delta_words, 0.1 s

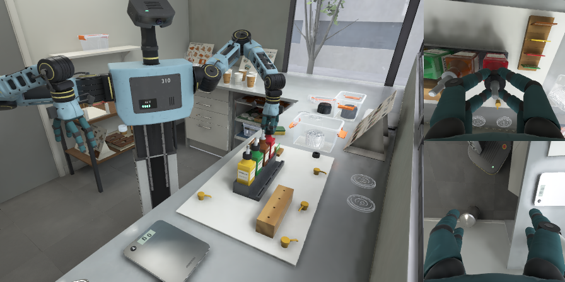R -426 364 725, 0 100 0, 84 0 -54, 112, tips 19 -66 131, 19 66 131, -19 66 131, -19 -66 131. L 259 481 1065, 0 100 0, 45 0 89, 10, tips 21 12 129, 19 -13 129, -19 -7 128, -19 10 128. Base. Camera 667, 0 45 89, 100 0 0

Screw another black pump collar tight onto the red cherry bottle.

R right 0i500500500m500500500r500500500 L left 1 cw 32 close 10t496476486i504538470m505528481r505469479 B500500500
